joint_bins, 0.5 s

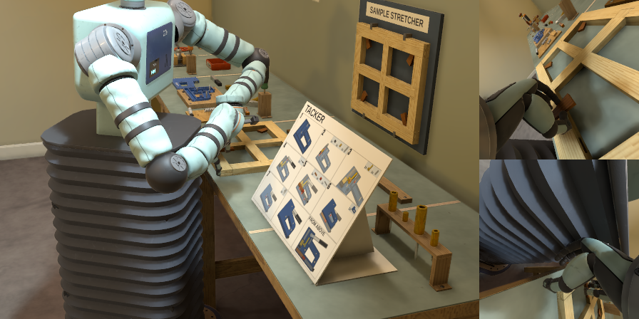R joints 37 28 -64 117 99 -92 -57, 220 15 51, 16 28 -95, -93 37 -4, 38, tips 13 14 105, 18 65 105, 3 65 105. L joints 53 45 -88 127 125 -141 -84, 210 208 35, 0 0 -100, 52 -86 0, 7, tips 15 -24 91, 15 -52 92, 5 -37 56. Torso joints 281. Base. Camera 642 -1434 693, -21 90 -37, 97 23 0

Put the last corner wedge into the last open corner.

128 128 128 128 128 128 128 122 128 128 128 128 128 128 128 128 128 136 120 108 135 117 128 122 15 128 128 128 128 128 128 128 128 128 128 128 128 128
